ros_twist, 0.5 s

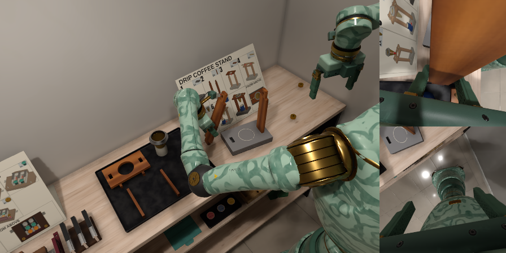R 294 26 1233, 0 0 -100, 0 -100 0, 110. L 475 353 992, 6 -42 -91, -99 -16 1, 46. Base. Camera -271 561 1824, 68 -11 -72, -25 -96 -9

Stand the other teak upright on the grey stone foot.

right_twist: {linear: {x: 0.000, y: 0.000, z: 0.000}, angular: {x: 0.00, y: 0.00, z: 0.00}}
right_gripper: {position: 0.110}
left_twist: {linear: {x: 0.036, y: -0.162, z: -0.072}, angular: {x: -0.60, y: -0.10, z: -0.10}}
left_gripper: {position: 0.035}
cmd_vel: {linear: {x: 0.000, y: 0.000}, angular: {z: 0.000}}
